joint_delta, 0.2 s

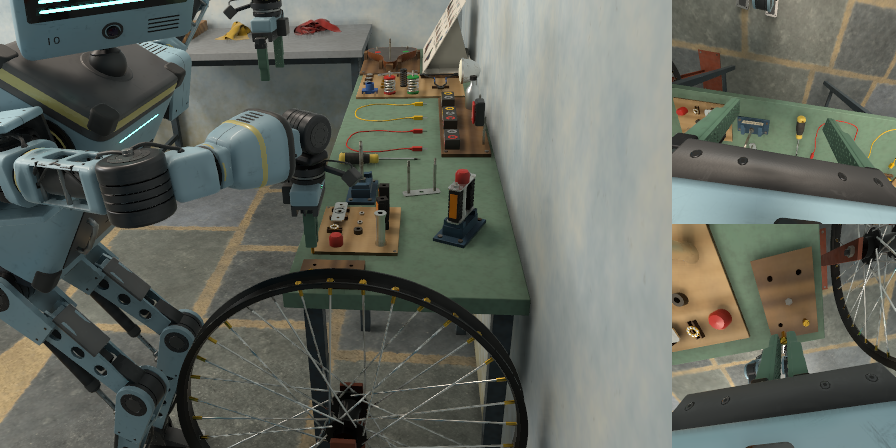R joints 130 29 -95 89 -83 89 54, 560 -141 894, -1 -1 -100, 9 -100 1, 9. L joints 18 130 42 116 134 -90 46, 381 287 1100, 0 0 -100, 0 100 0, 110. Torso joints 335. Base. Camera 827 -1119 1462, -19 86 -47, 98 19 -5

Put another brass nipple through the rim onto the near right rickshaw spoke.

R517531498539479514424491 L500500500500500500500500 B500500500
